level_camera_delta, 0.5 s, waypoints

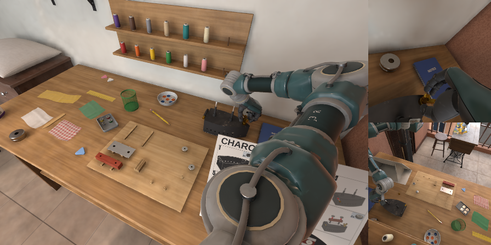R 276 545 571, -1 100 -1, 100 1 9, 25, tips 15 27 125, 24 67 126, 6 67 125, -10 40 63, -22 40 58. Base. Head -60 45. Camera 658, 0 71 71, 100 0 0

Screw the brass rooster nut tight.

R500467500500500500499t500500500i499500500m500500500r500500502l501499502 B500500500
